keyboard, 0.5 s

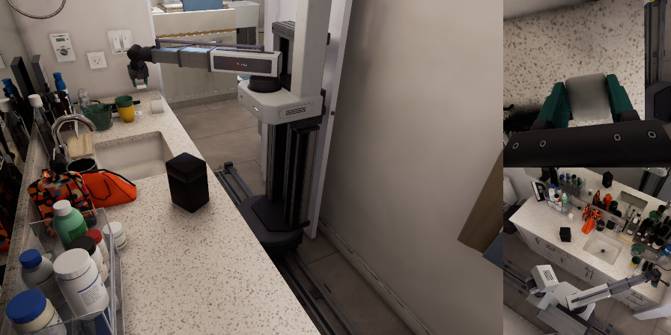R -603 593 1710, -17 92 34, 90 0 44, 49. Base. Camera 698, 0 56 83, 100 0 0

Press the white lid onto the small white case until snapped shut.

> d25 f2 s35 k2 q18 l2 x11
